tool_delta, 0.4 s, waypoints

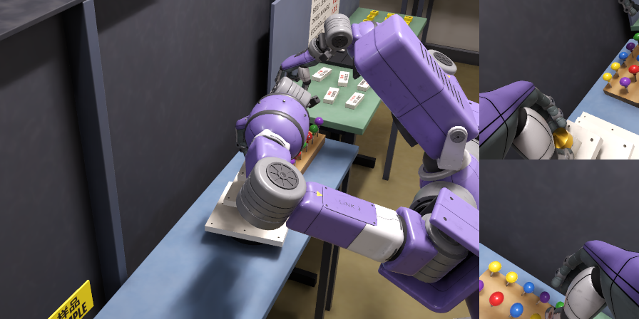R 157 763 1474, 0 100 0, -90 0 44, 28, tips 15 25 124, 24 68 125, 6 68 125, -10 40 66. L 50 763 1165, 1 100 0, 67 0 -74, 29, tips 15 -24 124, 23 -69 125, 6 -69 125, -10 -40 65. Camera 980, 1 55 83, 100 -2 0

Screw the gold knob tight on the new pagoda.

R500500500500500500501t500500500i500500500m500500500r500500500 L500499499500500405498t500499500i500502500m500502500r500500501
